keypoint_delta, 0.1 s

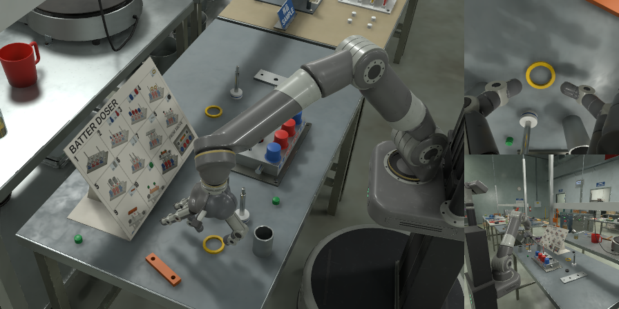R -13 1151 918, 0 100 0, -89 0 46, 58, tips 0 -42 165, 30 123 158, 0 39 167, -30 121 160. Base. Camera 2017, 2 69 72, 100 -3 0

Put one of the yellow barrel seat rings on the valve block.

R500500500504499499496499503t500500499i500502499m500500500r500505496
